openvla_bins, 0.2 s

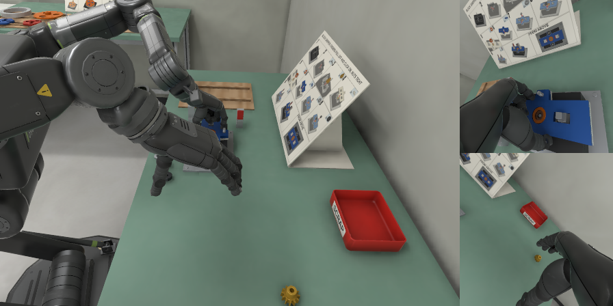R -56 49 472, -4 78 62, 97 -12 22, 96, tips 15 -12 123, 21 106 124, 4 106 125, -13 107 122, -28 104 102. L -57 -63 861, -4 79 62, -83 32 -45, 45, tips 15 -6 125, 15 -89 126, 6 -44 71, -10 -40 63, -21 -39 57. Base. Camera 557, 4 -78 -62

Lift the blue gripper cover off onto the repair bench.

128 128 128 128 128 128 255 128 128 128 128 128 128 128 128 128 128 128 128 128 128 128 128 122 124 128 128 128 80 128 128 128 128 128 128 128 128 127 128 128 127 128 128 128 128 128 128
